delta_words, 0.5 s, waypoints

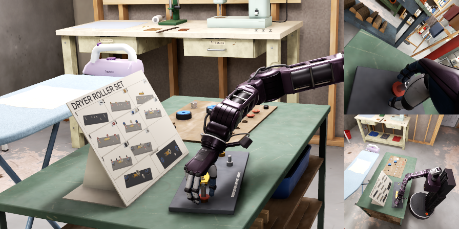R 51 578 1310, 0 100 0, -74 0 -67, 41, tips 13 11 105, 20 65 106, 6 65 105, -8 35 52, -18 34 47. Base. Camera 609, -1 27 96, 100 5 0

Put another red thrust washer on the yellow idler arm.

R left 1 up 15 open 1t500501499i500501500m500503500r500499503l500499502 B500500500
